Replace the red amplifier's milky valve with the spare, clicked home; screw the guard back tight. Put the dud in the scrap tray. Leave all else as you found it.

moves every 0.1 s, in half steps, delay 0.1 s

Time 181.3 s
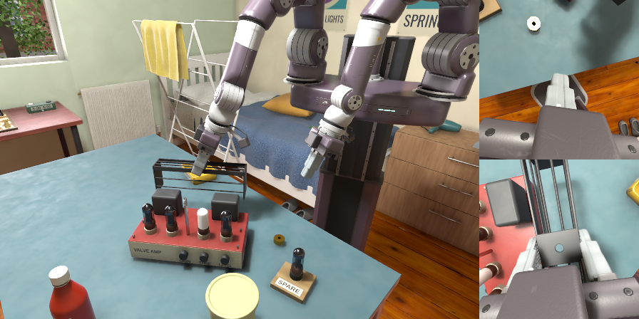C527 R470605437462592505512500599051e519490460 L547603428464593491468497595000e590484439

R494570515e481560494 Le502502501
R498554506
R501540503e487534490
R502530501e489528491 Le496500498
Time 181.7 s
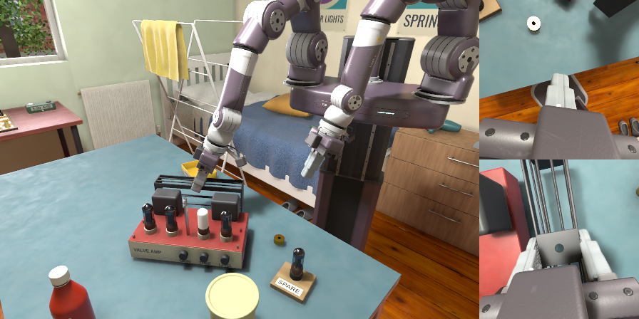C527 R469620440462592504511500599051e515504459 L547603428464593491468497595000e590484439

R502526501499500502500e492524492 Le494500498
R502514501e497516497 Le494500498
hold
hold
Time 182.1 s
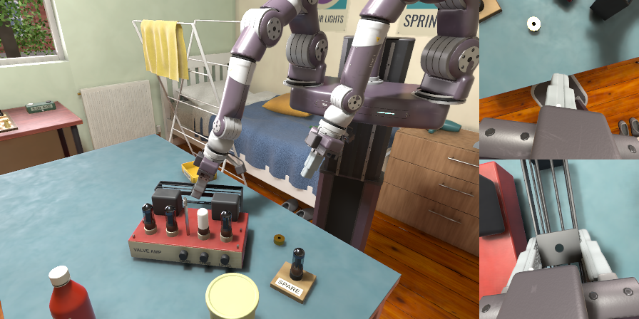C527 R469625440461592504511500599051e513508458 L547603428464593491468497595000e590483438

hold
hold
hold
R501500498
hold
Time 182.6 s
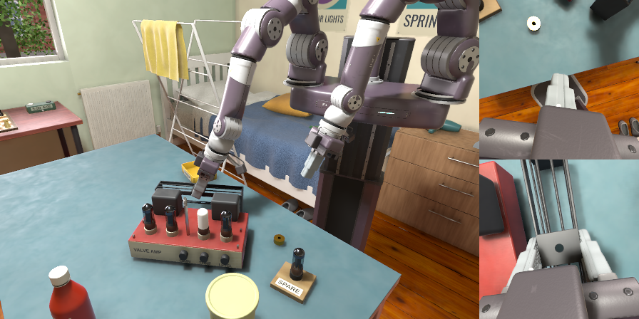C527 R469625440461592504511500599051e514508458 L547603428464593491468497595000e589483438

hold
R502500501
hold
hold
R502500501500500500520 L481504483500504504500
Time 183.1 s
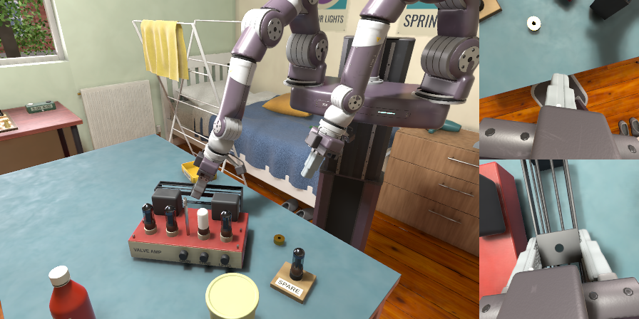C527 R468625440461592504511500599051e514509457 L547603428464593491468497595000e589483438

L457508462502510512500
L437512443501514518500
R503494497 L428514434499518522500
R515468496 L423514430497518523500
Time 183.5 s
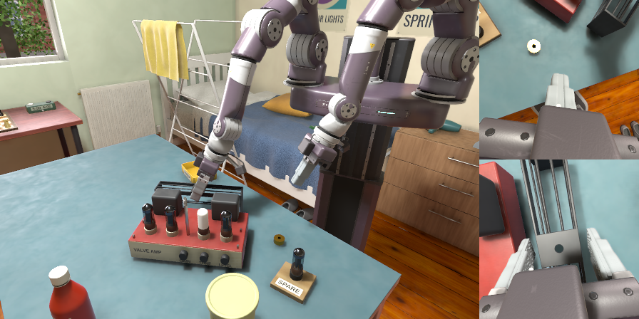C527 R468625440461592504511500599071e514509457 L537605419456590495476494597000e586487432

R527442492502496496500 L423512430494518524500
R531432478509482484500 L426510434493518525500
R528436460517468470500 L429510437492518525500
R525444432518452468500e460430435 L431512438492518523500
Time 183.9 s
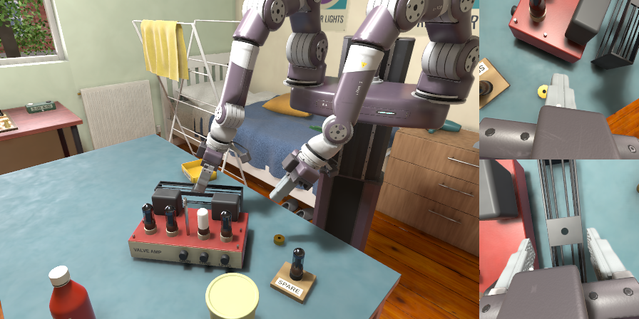C527 R473614436467594505502496600071e514498456 L521608405442581499490494599000e580497420

R524452408511436474500 L433512439491516522500
R531458392502426481500 L447506451492512518500
R538466390497422488464 L466504468494508515500
R533470397487426499500 L483498484496504509500
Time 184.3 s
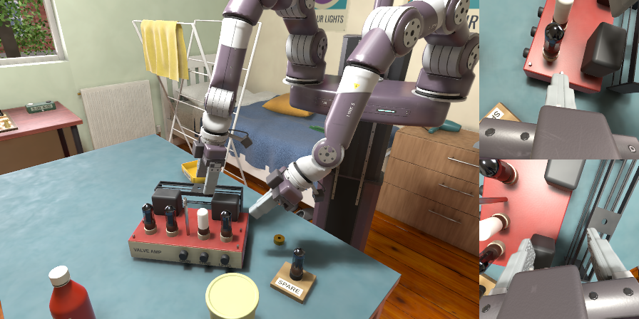C527 R477605417481598499457493590071e509486443 L508611394432573502501498600000e577507412

R521476409476432511500
R512482431472448514500
R509488449477464514500
R506494470485480509500 L502498501
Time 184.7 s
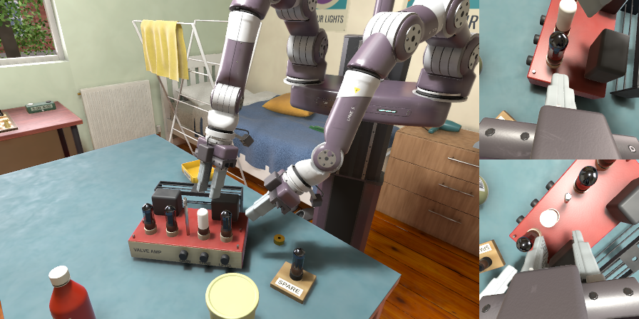C527 R481601400480595477424500565035e512483439 L507611393430571502503500600000e576510411

hold
hold
hold
hold
hold
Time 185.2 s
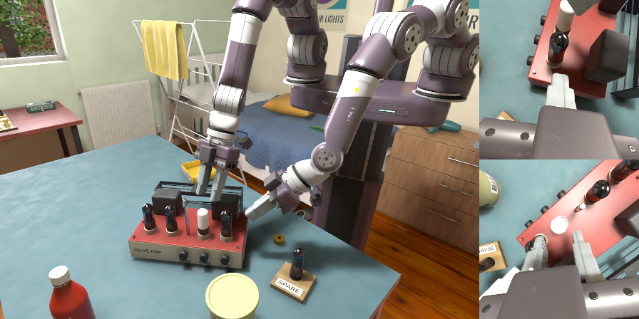C527 R481600397479593471420500560035e514485441 L506611393430571502503500600000e576510411

hold
R505498504
L504498502
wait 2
R497524492500498500500 L489516500499502502500
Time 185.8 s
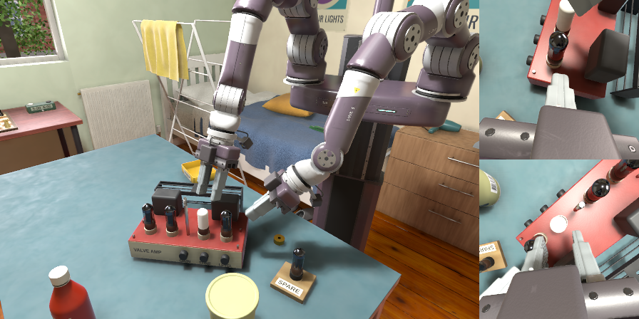C527 R481600398479593471420500560035e514485441 L507611393430571502503500600000e576510411

R490550483499498502500 L475534498
R487560479 L467546497500502500500
R488552482 L467544497500502500500
R492542488 L476538501499502502500
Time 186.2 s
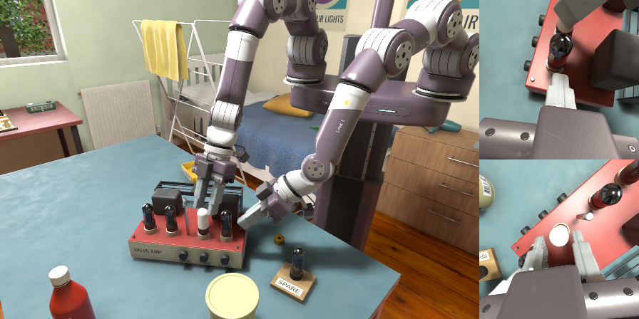C527 R479610394479593471420500559035e512493438 L501618392430571503504500600000e574517410

R495532491 L488532502
R500518496 L497524503
R501506498500500500477 L499520502
L502516501
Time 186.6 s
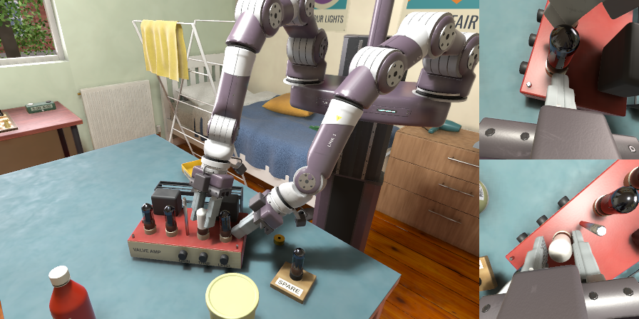C527 R478616392479593471420500559035e510501436 L498625392429570503505500600000e572526411

R502498501 L504522502
L504524502
hold
L504524506
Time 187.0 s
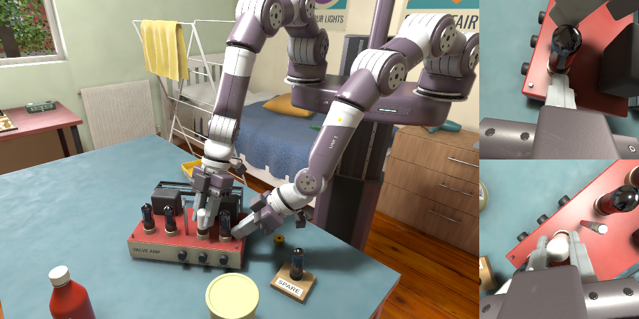C527 R478616392478593471420500559027e510501435 L498625391427569503505501600000e572528410

hold
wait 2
R502482501
R502468501
R500456500
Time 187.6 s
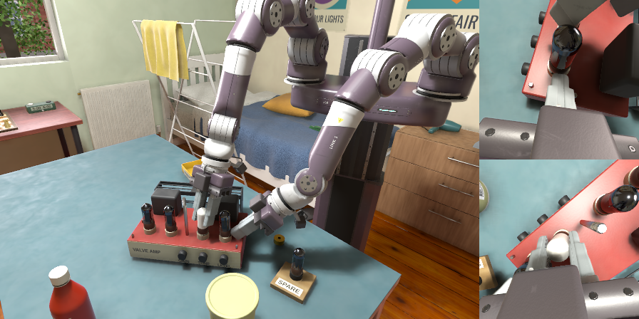C527 R478615392479593471420500559027e510500435 L498625391427569503505501600000e572528410

R501458503
R503454508
R508448512
R512452514
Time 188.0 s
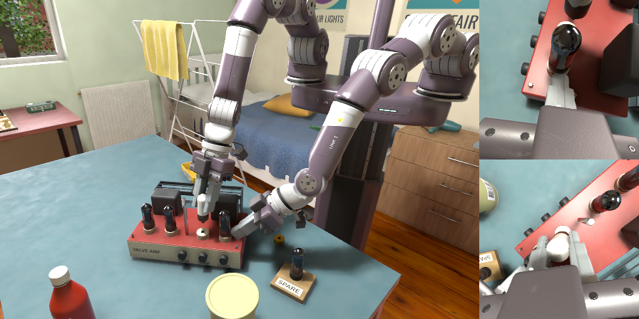C527 R478605393478593471420500559027e510491436 L498625391427569503505501600000e572528410

R509462510
R504480506
R501494503
hold
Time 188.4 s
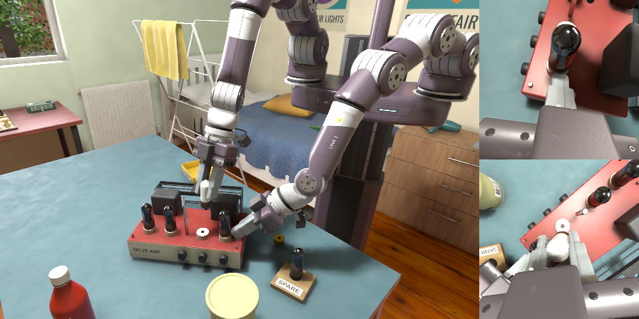C527 R480598396479593471420500559027e512483438 L498625391427569503505501600000e572528410

hold
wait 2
R494502498
R493502497
hold
